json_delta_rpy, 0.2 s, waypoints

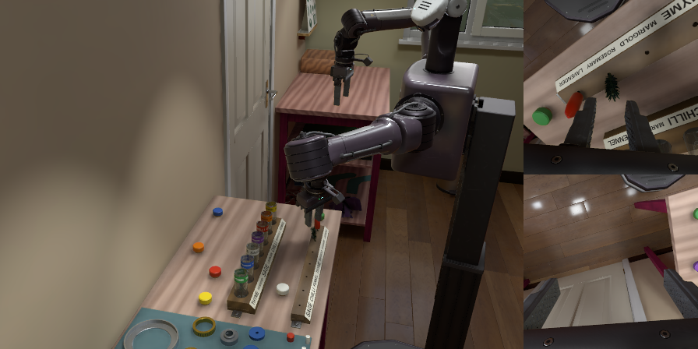R 397 -320 366, 0 0 -100, 0 100 0, 110. L 336 137 111, 8 -20 -98, 48 86 -14, 30. Base. Camera -45 1392 912, 36 -82 -44, -91 -41 1

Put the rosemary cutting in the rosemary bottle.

{"right": {"position": {"x": -0.6, "y": 0.2, "z": 0.2}}, "left": {"position": {"x": -1.1, "y": -1.7, "z": -12.0}, "rotation": {"roll": -0.3, "pitch": 0.1, "yaw": 0.2}}, "base": {"forward": 0.1, "left": 0.0, "turn_left": 0.0}}
